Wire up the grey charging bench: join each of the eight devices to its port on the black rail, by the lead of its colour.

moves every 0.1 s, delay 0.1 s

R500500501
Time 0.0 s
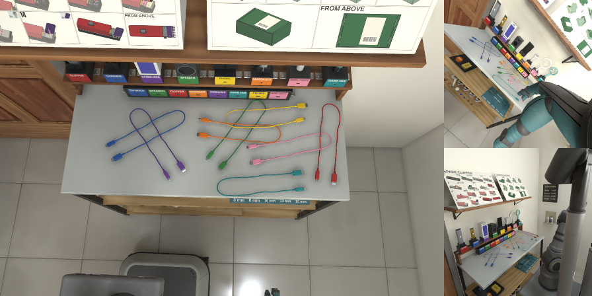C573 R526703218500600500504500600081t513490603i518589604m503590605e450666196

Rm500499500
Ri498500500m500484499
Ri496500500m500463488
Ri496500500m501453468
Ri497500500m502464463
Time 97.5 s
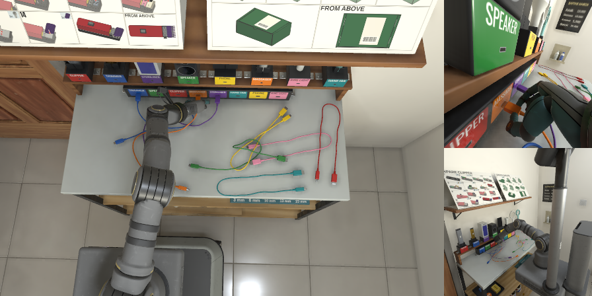C573 R479779378505584554600492504006t514525591i515550592m505538553e461696288

hold
hold
hold
hold
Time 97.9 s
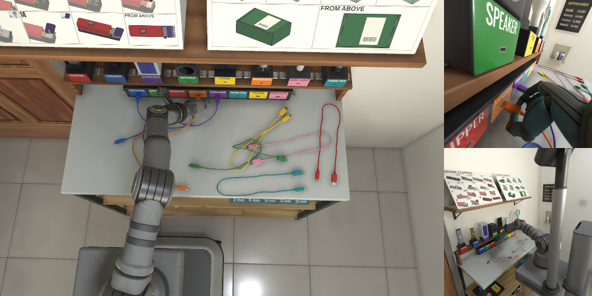C573 R479779378505584554600492504006t514525591i515550592m505538553e461696288

Rt504523485i505479484
Rt504524484i505478483
R501500502500499500500
R502500503500494502500
R503500504500489503500
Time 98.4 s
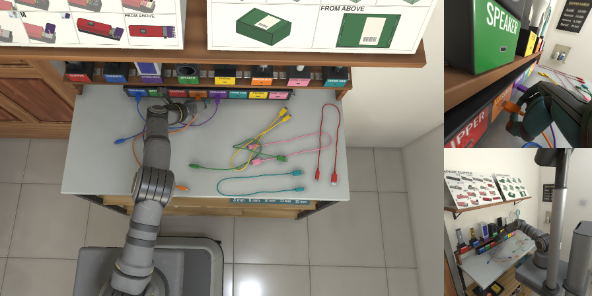C573 R479779378503584554600493506006t515525591i515550592m505538553e462696288

R503499504500490503500
R501499503500497501500
R497499503500511497500
R494499503500521494500
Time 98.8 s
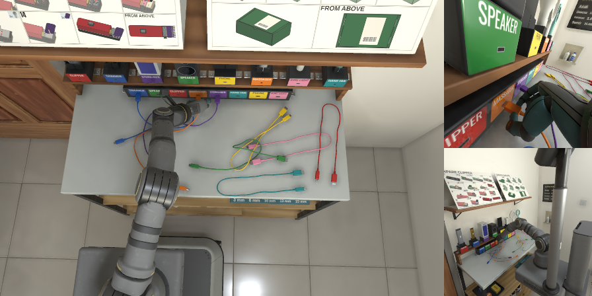C573 R480779379500584554599494510006t515525591i515550592m505538553e462695287

R494500503500519495500
R498500503500508498500
R504499503500491503500
R507499503500479506500
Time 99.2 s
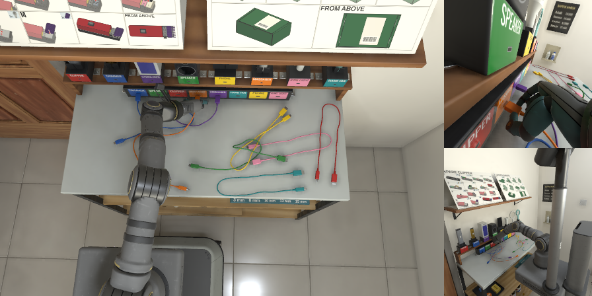C573 R479779379509584553600490498006t515526591i515550592m505538553e459699289

R506499503500481505500
R502499503500492502500
R498499504500509498500
R495499504500521494500
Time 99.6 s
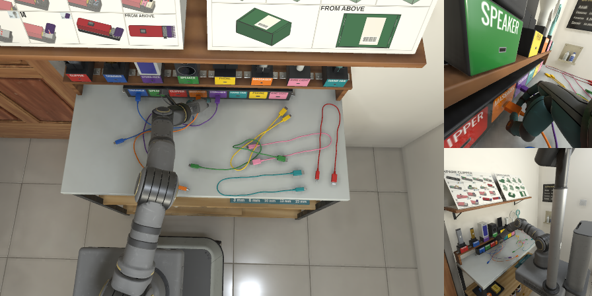C573 R480779379500584554599494510006t514526591i515550592m505538553e462695287

R495500504500519495500
R497500504500508498500
R503499504500490503500
R506499505500479506500
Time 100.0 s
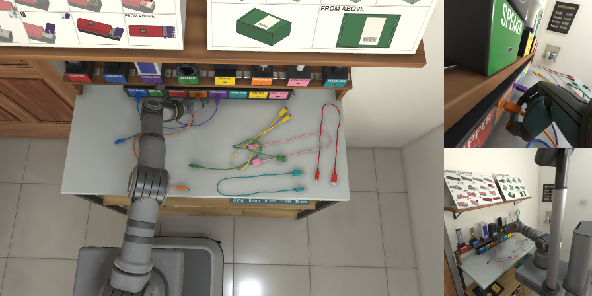C573 R479779379509584553600490498006t515526591i515550592m505538553e459699289

R506499504500481505500
R502499504500492502500
R498499504500509498500
R495499504500521495500
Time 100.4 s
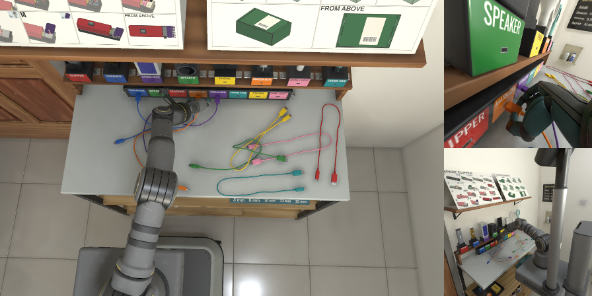C573 R479779379500584554599493510006t514526591i515550592m505538553e462696288

R495499504500519495500
R498500503500509497500
R502499503500497501500
R503499503500490503500
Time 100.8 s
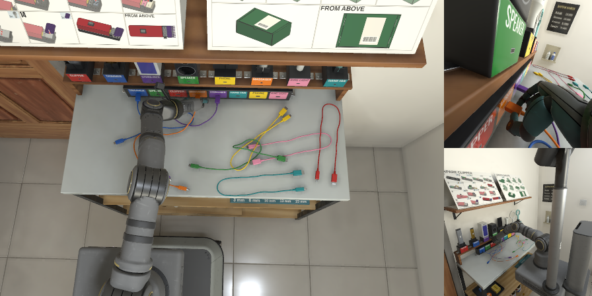C573 R479779380511584553599490495006t514526591i515550592m505538553e458701289

R503499503500490503500
hold
hold
hold
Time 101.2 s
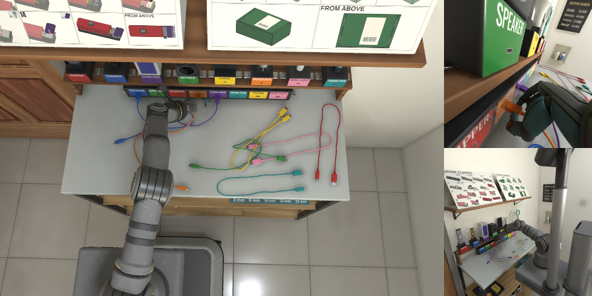C573 R479779380505584553600492504006t515526591i515550592m505538553e460698288

R500499501
R501499499
R501499498
hold
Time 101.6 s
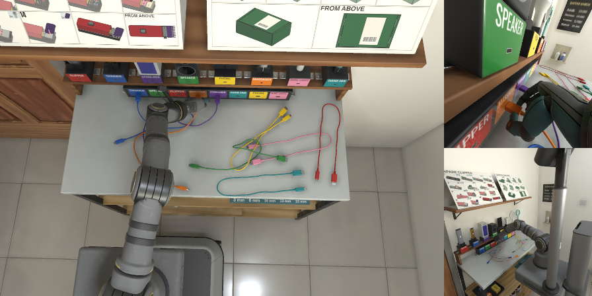C573 R479779379504584554600492504006t515526591i515550592m505538553e460697288

Rt502520486i504481487
Rt501517490i503485491m500500499
Rt501512493i502489494
hold
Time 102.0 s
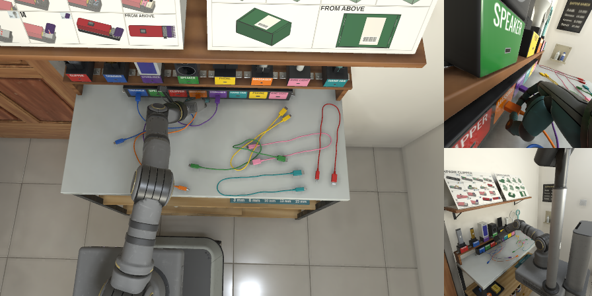C573 R479779379505584553600492504006t516526591i515550592m505538552e460697288

R500500500
hold
hold
hold
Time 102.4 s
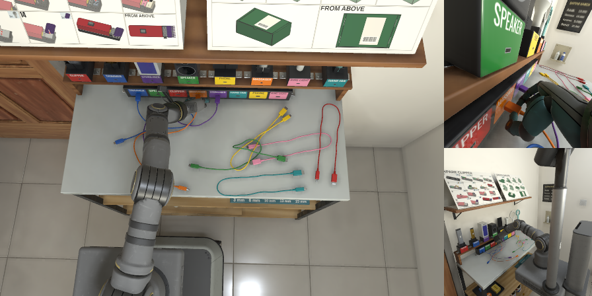C573 R479779379505584553600492504006t516525591i515550592m505538552e460697288

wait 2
R502500502500493502500
R504500504500487504500
R503500504501488503500i503488493m500500501
R501499504501496501500t501515492i503486492
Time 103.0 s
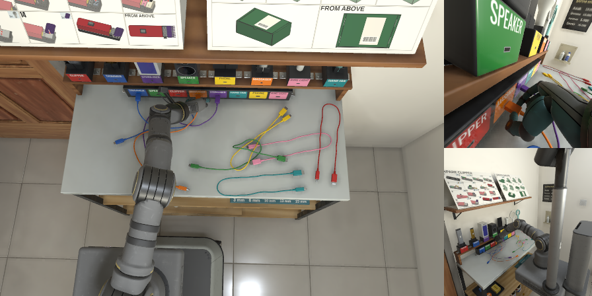C573 R480779380497584554599495514006t515525591i515550592m505538552e463695287

R497499504500513496500t502518490i502483489
R494499504500525493500t502520488i499481486
R494500501499522494500t504522487i503479485
R498500501t505524485i505478483
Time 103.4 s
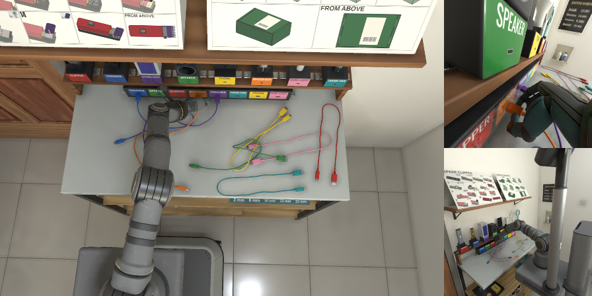C573 R479779380511584553599490496006t513526590i515550592m505538553e457702290

R501500501500496501500t505524485
R503500501500487503500
R503500501500488503500
hold
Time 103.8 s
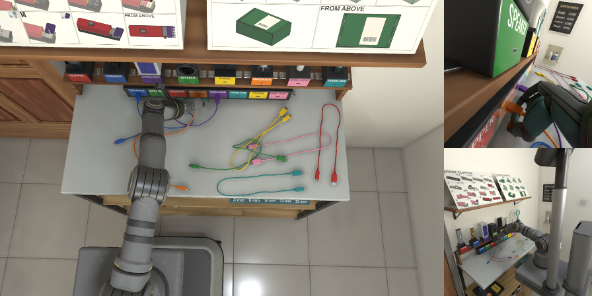C573 R479779380507584553600491501006t513526591i515550592m505538553e459699289

hold
hold
R501499500
hold
R501499499t505522486i505479484
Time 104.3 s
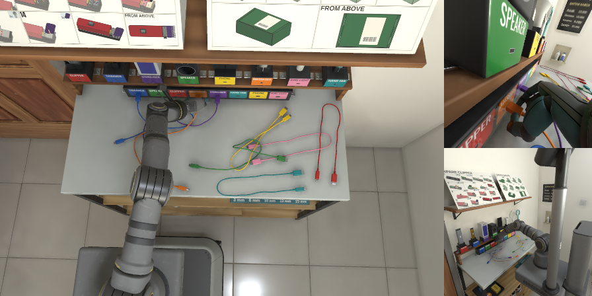C573 R479779380505584554600492504006t513526591i515550592m505538553e460698288

Rt505518489i504482488m500500499
Rt504514492i503486491
Rt503513493i503488492
Rt503515492i503486491
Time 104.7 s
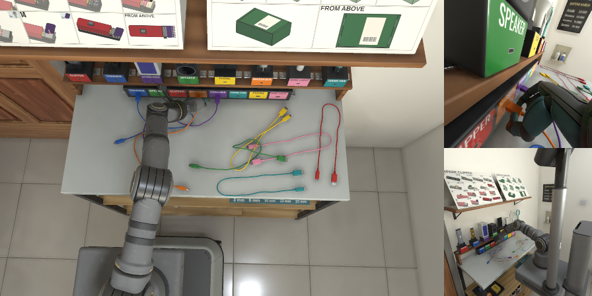C573 R479779380505584554600492504006t515526591i515550592m505538552e460698288

Rt502508496i502492496
Rt500501500i500499500
Rt500499500i500501500
Rt500498500i499502500
Rt500498500i499502500
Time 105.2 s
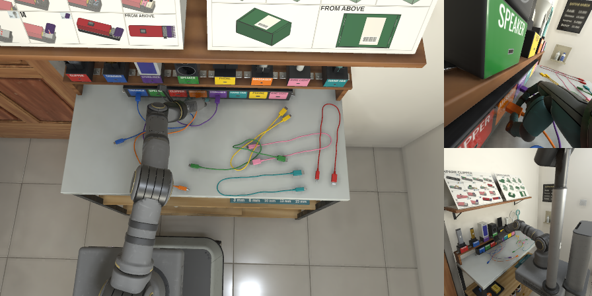C573 R479779380505584554600492504009t514524591i515552593m505538552e460698288

Rt500497500i499503500
R500500500t499492500i499509499m500499504
Rt499488500i499513499m500500506
Rt499487501i499515499m500501506
Rt499493500i499510499m500500505
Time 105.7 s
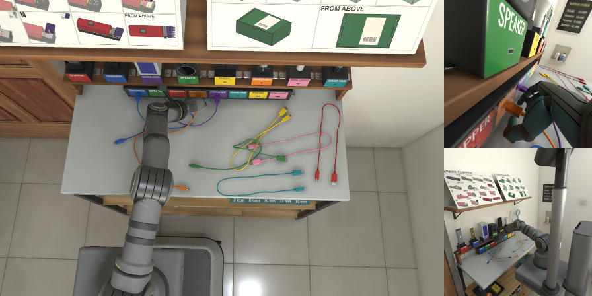C573 R479779380505584554600492504023t513514591i514562592m505537556e460698288

Rm500499504
Rm500499504
hold
hold
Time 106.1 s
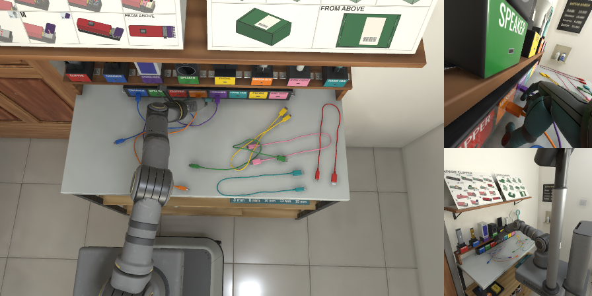C573 R479779380505584554600492504031t513509591i513570591m505537562e460698288

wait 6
R500497498
R500492494
R500488490
R500487488
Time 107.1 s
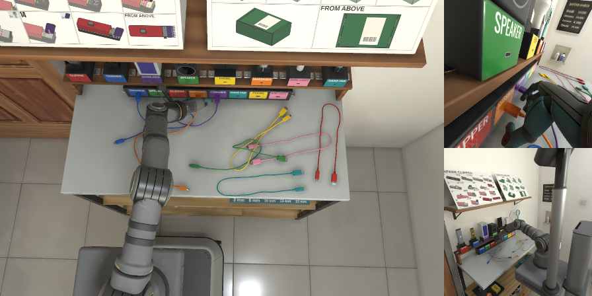C573 R479777378505584554600492504031t513509591i513570591m505537562e460694288

R499487488e506482493
R499487489
R499486489
R500486489
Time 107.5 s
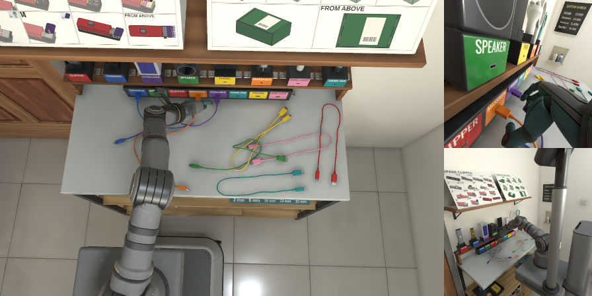C573 R479772374505584554600492504031t513509591i513570591m505537562e462687285

R499486489
R500487489
R500490491
R500494495
